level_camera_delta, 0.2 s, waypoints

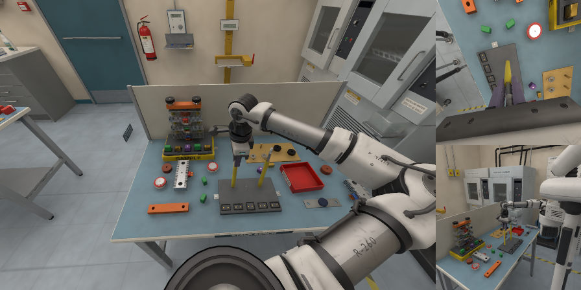R 69 450 385, 0 100 2, -5 -2 100, 15. Base. Camera 644, 0 69 72, 100 0 0

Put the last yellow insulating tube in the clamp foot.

R500507498499500500492 B500500500
